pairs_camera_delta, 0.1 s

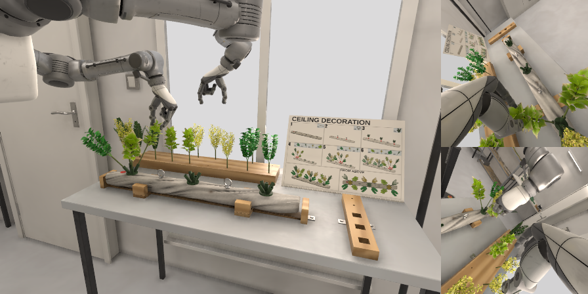R -33 -188 1059, 3 86 51, -99 -3 11, 51, tips 11 5 134, 17 97 135, 7 47 80, -11 44 71. L -240 -87 998, -38 86 35, -89 -44 10, 12, tips 15 -29 134, 17 -66 135, 7 -49 68, -11 -47 60. Base. Camera 397, 0 -96 -27

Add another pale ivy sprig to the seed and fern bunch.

R: position x=+0 y=+0 z=+0 grip=+1 thumb thumb_x=+0 thumb_y=-1 thumb_z=+0 index index_x=+0 index_y=+0 index_z=+0 middle middle_x=+0 middle_y=+0 middle_z=+0 ring ring_x=+0 ring_y=+0 ring_z=-1 | L: position x=-5 y=+8 z=+0 grip=-12 thumb thumb_x=-2 thumb_y=-8 thumb_z=-2 index index_x=+1 index_y=+7 index_z=-2 middle middle_x=+0 middle_y=+0 middle_z=+0 ring ring_x=+0 ring_y=+1 ring_z=+0 | base forward=+0 left=+0 turn_left=+0.0
